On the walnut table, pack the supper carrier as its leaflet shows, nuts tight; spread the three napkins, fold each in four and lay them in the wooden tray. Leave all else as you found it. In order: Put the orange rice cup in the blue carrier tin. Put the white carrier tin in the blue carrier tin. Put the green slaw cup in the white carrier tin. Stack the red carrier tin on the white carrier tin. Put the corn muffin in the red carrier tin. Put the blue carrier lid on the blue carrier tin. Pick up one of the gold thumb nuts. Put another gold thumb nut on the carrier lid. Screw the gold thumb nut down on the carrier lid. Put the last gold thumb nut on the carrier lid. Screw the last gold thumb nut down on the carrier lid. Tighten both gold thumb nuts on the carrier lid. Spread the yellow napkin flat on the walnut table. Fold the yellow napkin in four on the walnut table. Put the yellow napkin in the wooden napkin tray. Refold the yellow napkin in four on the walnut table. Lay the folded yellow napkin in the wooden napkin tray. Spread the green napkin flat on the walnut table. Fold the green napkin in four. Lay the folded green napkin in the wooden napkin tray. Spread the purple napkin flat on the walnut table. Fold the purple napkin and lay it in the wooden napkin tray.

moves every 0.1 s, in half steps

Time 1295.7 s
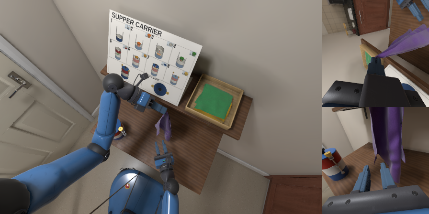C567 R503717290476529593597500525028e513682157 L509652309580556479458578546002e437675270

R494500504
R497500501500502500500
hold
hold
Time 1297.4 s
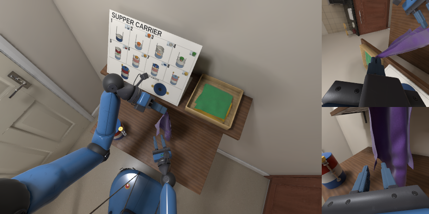C567 R501719298477522595597500523031e514684165 L509652309580556479458578546002e437675270

R497506512
R499504513
R498502514
R496504514
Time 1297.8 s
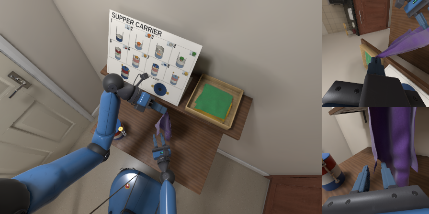C567 R500720301477522595597500523031e515685169 L509652309580556479458578546002e437675270

R497504512
R498502510
R497502505
R499502502
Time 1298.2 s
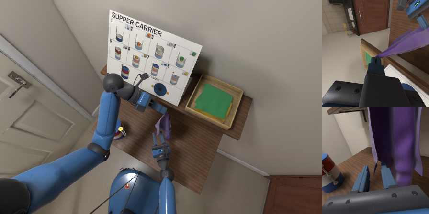C567 R500721303477522595597500523031e515685171 L509652309580556479458578546002e437675270

hold
R500500500
R500500500500500500495
hold
hold
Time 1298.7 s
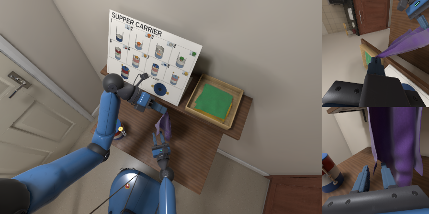C567 R500721303477523595597500523026e515685171 L509652309580556479458578546002e437675270

hold
R500498500500500500496
hold
hold
hold
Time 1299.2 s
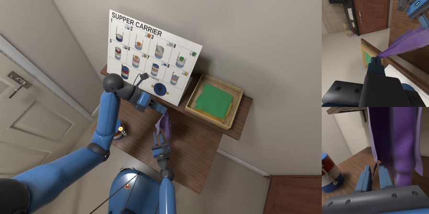C567 R500721303477523595597500523022e515685171 L509652309580556479458578546002e437675270

R500500500500500500495
hold
R498500499500500500496
hold
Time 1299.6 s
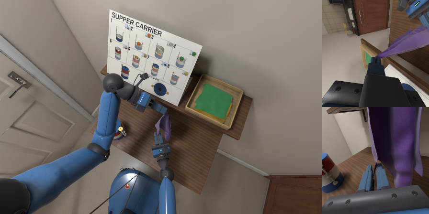C567 R500721303477523595597500523013e515685171 L509652309580556479458578546002e437675270

R500500500500500500495
R500500500500500500496
R500498500502500501497
hold
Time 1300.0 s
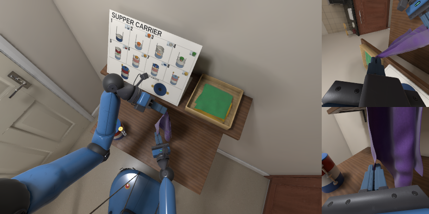C567 R500721303477522595597500523008e515685171 L509652309580556479458578546002e437675270

hold
R501500498500500500505
R500500500500500500497
hold
hold
R500500500500500500504
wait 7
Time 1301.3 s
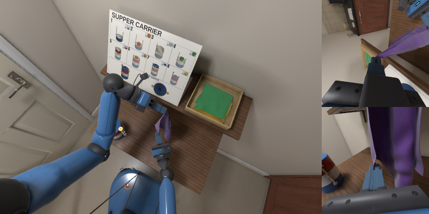C567 R500721304477522595597500523002e515685171 L509652309580556479458578546002e437675270

R502498496499500497500
R503498495 L498500499498498499500
R506496492499500497500 L497500501498494499500
R510494489498500495500 L497500501500492500500
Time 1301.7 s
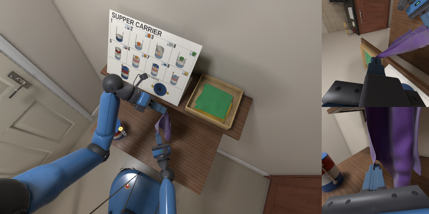C567 R500721303478523595597498523002e515685170 L508652309581555480457579544002e436675269

R516492485499500493500 L496500500500492500500
R519488482500500491500 L496500500499490502500
R519488478498500490500 L495502502499486502500
R523488475497502488500 L495502502498484499500
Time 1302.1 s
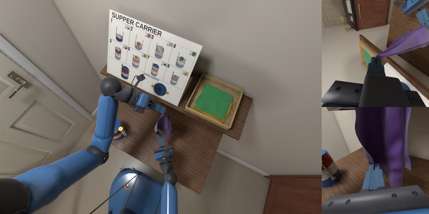C567 R504719299479525594597493524002e514684166 L508652310582556486453578541002e435676267

R525486474497500488500 L492502503498484499500
R526486472497500488500 L490500502497484501500
R526484472498502486500 L492500503497484501500
R528484473498502486500 L492502503497484501500
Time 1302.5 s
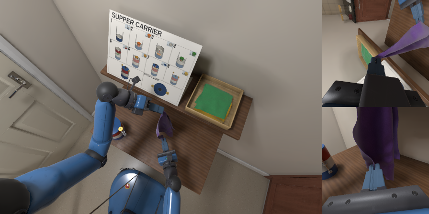C567 R510716293483530594596483523002e512683159 L506653310583556496448579533002e434678263

R527484475496500485500 L492504503497482501500
R527484480496500485500 L494504504497482501500
R528482482496500485500 L494506504497480501500
R528480482496500485500 L492506503496480500500
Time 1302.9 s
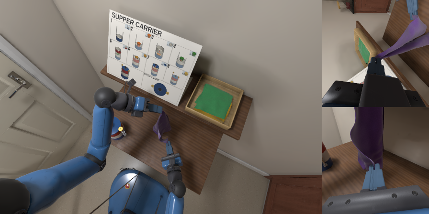C567 R516712288486534593593473524002e509681155 L504654311582557507444579523002e432680259

R529478485497500483500 L492508503494478499500
R530478488498498481500 L494508504494478499500
R531476490498498481500 L494510504495478497500
R532474493496500480500 L492512503495476497500
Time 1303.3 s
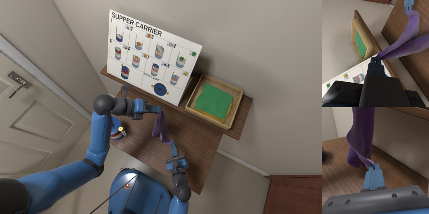C567 R523707285490538592589461525002e506681154 L502656312581556518442581510002e430682254

R534474494496500480500 L492512503495476497500
R535474492498498481500 L494510504494476499500
R532474493498498481500 L494510504494476499500
R532474493496498480500 L492512503495476497500
